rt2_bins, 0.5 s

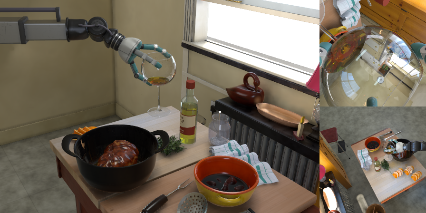R 918 169 377, 88 -8 -46, 46 -5 89, 112, tips 0 -67 147, 55 31 147, -55 30 147. Camera 1131 -999 780, -16 89 -42, 98 18 1

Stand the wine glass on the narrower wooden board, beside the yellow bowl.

0 214 94 133 126 122 161 79 128 128 128 128 128 128 128 128 128
